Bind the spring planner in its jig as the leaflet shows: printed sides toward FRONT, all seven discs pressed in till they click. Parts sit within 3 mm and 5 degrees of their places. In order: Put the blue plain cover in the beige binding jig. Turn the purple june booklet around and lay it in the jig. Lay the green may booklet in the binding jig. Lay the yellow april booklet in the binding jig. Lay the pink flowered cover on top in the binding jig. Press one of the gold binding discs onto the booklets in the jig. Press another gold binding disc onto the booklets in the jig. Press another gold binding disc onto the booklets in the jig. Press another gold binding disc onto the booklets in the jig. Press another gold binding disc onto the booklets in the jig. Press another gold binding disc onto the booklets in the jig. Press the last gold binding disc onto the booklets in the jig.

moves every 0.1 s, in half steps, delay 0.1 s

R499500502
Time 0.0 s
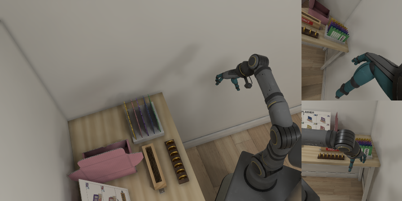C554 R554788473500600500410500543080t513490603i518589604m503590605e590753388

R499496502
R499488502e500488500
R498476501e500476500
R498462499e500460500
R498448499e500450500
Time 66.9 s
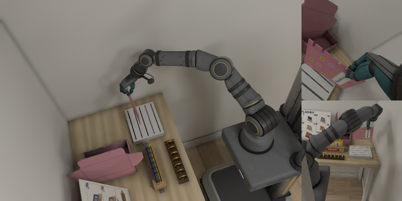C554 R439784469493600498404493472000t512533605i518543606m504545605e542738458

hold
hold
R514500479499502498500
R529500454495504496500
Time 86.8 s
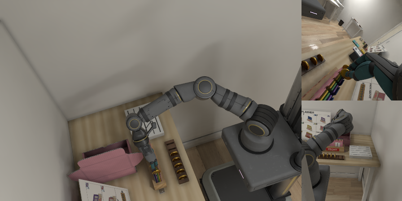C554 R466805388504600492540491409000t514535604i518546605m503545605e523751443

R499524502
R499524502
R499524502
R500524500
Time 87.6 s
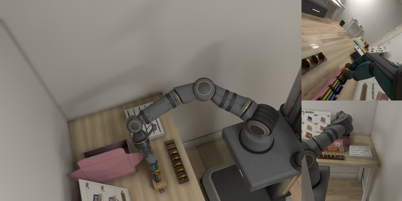C554 R467808388503600491541491409000t514535604i518546605m503545605e522753443

R498492499
R498486499
R500486500
hold
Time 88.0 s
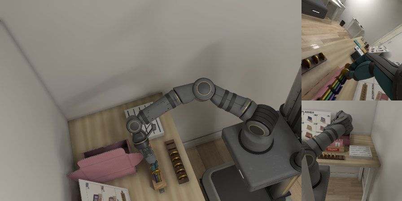C554 R466807388504600492541491409000t514535604i518546605m503545605e522752443

hold
R499496502
hold
hold
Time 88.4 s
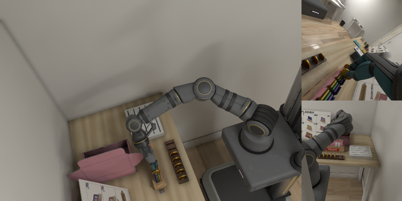C554 R466806388504600492541491409000t514535604i518546605m503545605e523752443

hold
R500490500
R500480500
R500478500
hold
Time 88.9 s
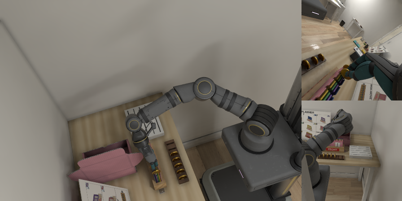C554 R466804388504600492541491409000t514535604i518546605m503545605e523751443

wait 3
R500498500
hold
hold
R501504498503496503500
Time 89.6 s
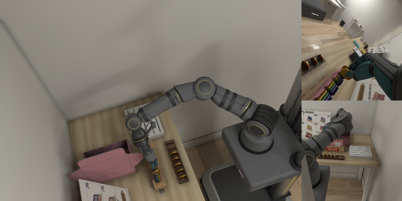C554 R466803388504600492541491409000t514535604i518546605m503545605e523750443

R503508497507494504500
R504512495
R503514497e498496493
R501516498502498501500e498500493
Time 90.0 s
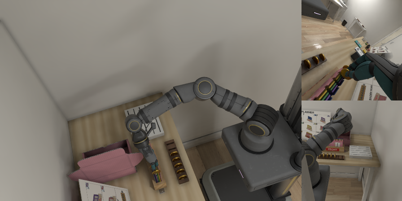C554 R467805387502600495544495410000t514535604i518546605m503545605e523750442

R501518498
R501520498
R500524500
R500528500
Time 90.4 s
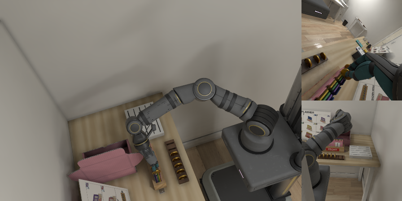C554 R467807387502600496544495410000t514535604i518546605m503545605e522750442

R500532500
R500530500
hold
R501516498
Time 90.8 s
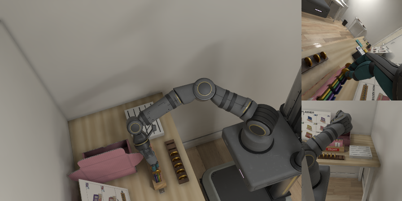C554 R467808387502600494544494410000t515535605i518546605m503544604e522751442

R501502498
R501492498
R501486498
R500486500
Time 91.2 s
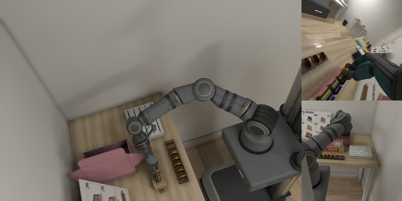C554 R467808387502600496544495410000t515535605i518546605m503544605e522751442

hold
hold
hold
R500498500
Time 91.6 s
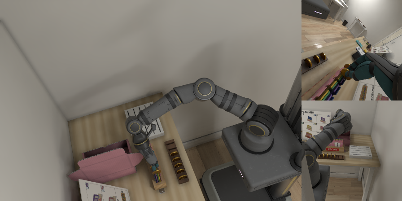C554 R467806387502600496544495410000t515535605i518546605m503544605e523750442

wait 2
R500504500
R500510500t503530484i499481491m501490495
R500510500t501511496i500493497m500497498
R500508500t500499500i500501500m499500500
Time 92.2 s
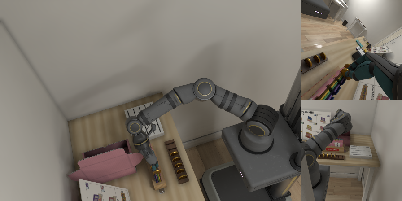C554 R467807387502600496544495410000t515535605i517547605m504544605e522750442

Rt500499500m499501500
Rt500499500i500502500m500502500
Rt500499500i500502500m500503500
R500502500500502500500t500497499i500504500m500505500
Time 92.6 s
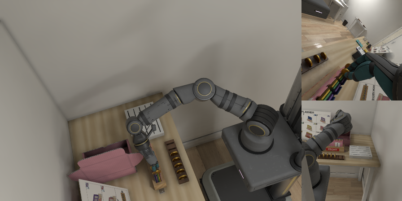C554 R467808387502600496544495410003t515531605i518549605m503545604e522751442

R501500498498510499500m500506500
R501498498498518499500i500501500m500506501
R503498497496524499500t500499500i500499500m500506501
R502496499496526499500i500498500m500505502
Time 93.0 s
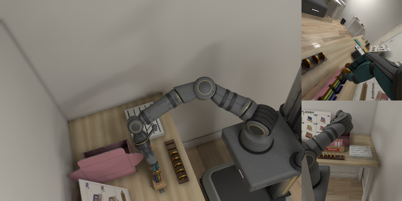C554 R467807387502600494537494407008t515529604i517551605m503549604e524750444

R502498499498520499500m500505502
hold
R501498498500506500500
hold
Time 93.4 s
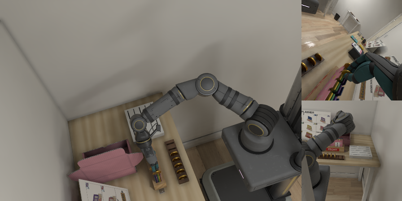C554 R467807387502600493529493405009t515529605i517550605m503551605e526749446

hold
Rm500502501
hold
Rm500501500
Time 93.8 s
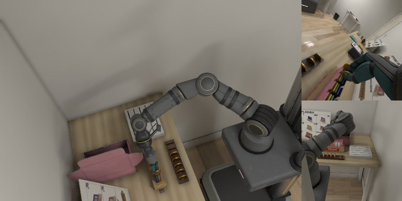C554 R467807387502600493529493404009t515529605i517550605m503551605e526748447

hold
Rm499500500
hold
hold
Rm500500501
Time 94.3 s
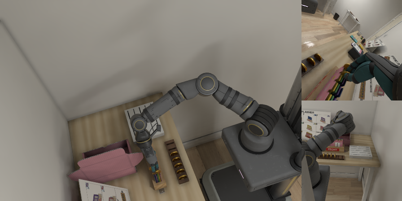C554 R467807387502600493529493404009t515529605i517550605m503551605e526748447

R498500499
R494500498m501499500
R492500498
hold
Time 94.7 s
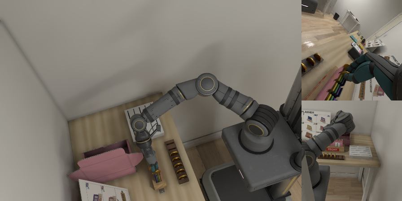C554 R467807387502600493529493404008t515529605i517550605m503550605e526749446

R494500498t498505500i500495500m500495500
hold
R497500497t498505500i500494500m500495500
Rt499501500i500497500m500499500
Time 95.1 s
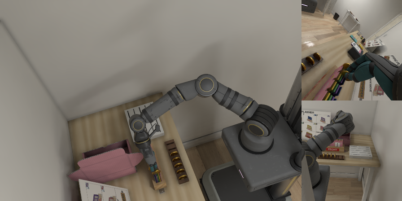C554 R466807387502600493529493404002t513531605i518546606m503546606e525749445

Rt501516493i499490495m500496497
Rt504529485i499481490m501491495
Rt506537476i498476485m501488493
Rt505535477
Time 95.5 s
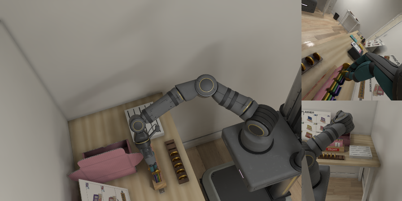C554 R466807386502600493529493404000t513534604i517545605m504546605e525749445

R502492501498500499500t505534478i499475485m500487493
R503482503496500499500
R505478504494500498500
R505480505494500498500
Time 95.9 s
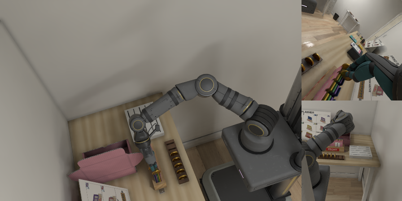C554 R466805387502600492529491405000t514534604i518545605m506546605e525749446

R505488504494500498500
hold
hold
R502498501
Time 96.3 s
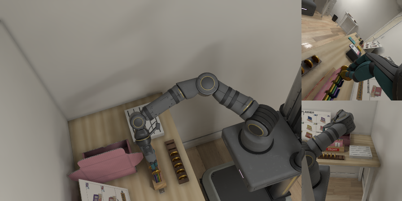C554 R467804387503599489529489405000t514534604i518545605m506546605e526749447

hold
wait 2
Rt505534479m499486492
hold
hold
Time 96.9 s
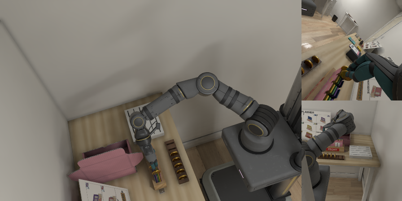C554 R467804387503599489529489405000t514534604i517545605m503545605e526749447

R501504502499494498500m502488493
R505508504497490497500
R505514504497490497500
R504518501
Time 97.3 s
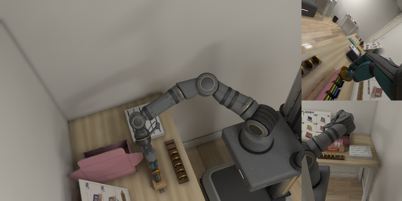C554 R467804387504599488531488406000t514534604i517545605m502545605e525750447

R502522501
R500522500
R499524502
R499526502
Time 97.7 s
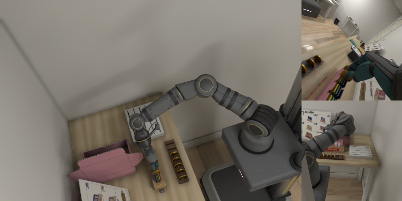C554 R468807387505599488533487407000t514534604i517545605m502544605e525752447

R499526502e495504496
R498524501
R498512499
R498500499
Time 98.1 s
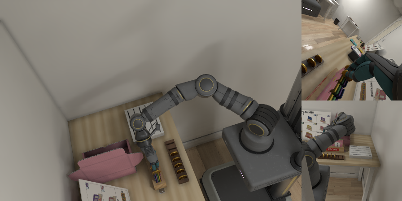C554 R468808387504599487533486407000t514534604i517545605m502544604e525751447

R498492499
R498486499
R498486499
hold
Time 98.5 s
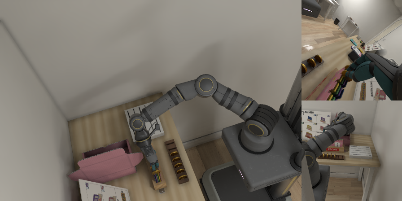C554 R468807387505599488533487407000t514534604i517545605m502545604e525750447

R500492500
hold
hold
hold
